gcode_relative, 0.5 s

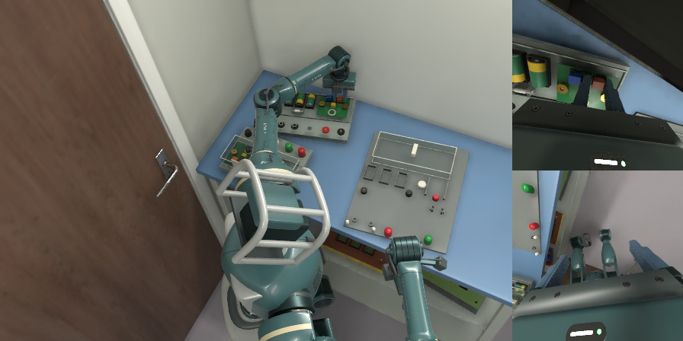R 334 -113 1103, 0 0 -100, 0 -100 0, 110. L 366 678 908, -1 0 -100, 92 -38 -1, 25. Base. Camera 93 -585 2477, -4 55 -84, 98 -15 -15

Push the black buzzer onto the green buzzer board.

T2 G91 G1 X-0.7 Y-9.7 Z20.5 A0.0 B0.0 C0.0 S33.1
